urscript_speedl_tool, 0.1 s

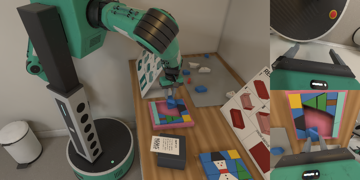R 157 649 730, 0 100 0, -97 0 -23, 28. L -520 1126 1123, 0 100 -1, -99 0 -11, 110. Base. Camera 1593, -3 63 77, 100 5 0

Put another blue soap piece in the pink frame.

speedl(in_tool([-0.016, 0.070, 0.017, -0.01, 0.03, 0.33]), a=5) # right
rq_move(203) # right
speedl(in_tool([0.000, 0.000, 0.000, 0.00, 0.00, 0.00]), a=5) # left
rq_move(0) # left
set_base([0.000, 0.000, 0.00])
